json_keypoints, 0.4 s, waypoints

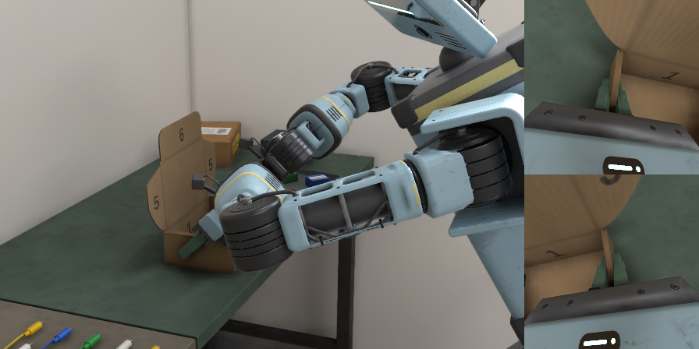R 630 -124 45, 71 0 -71, 0 -100 1, 9. L 625 96 37, 70 1 -71, 1 -100 -1, 8. Base. Camera -56 1475 680, 34 -89 -30, -94 -35 -1
{"right": {"points": [545.2, -123.1, 129.3, 630.1, -109.4, 44.4, 630.2, -137.9, 44.7]}, "left": {"points": [540.6, 94.7, 122.3, 625.1, 82.1, 36.9, 624.9, 110.4, 37.2]}, "base": [0.0, 0.0, 0.000]}

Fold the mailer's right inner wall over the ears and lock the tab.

{"right": {"points": [546.0, -118.0, 127.1, 632.1, -110.8, 43.0, 631.5, -135.2, 43.8]}, "left": {"points": [540.1, 94.5, 112.9, 626.3, 88.6, 29.0, 626.0, 108.6, 29.7]}}
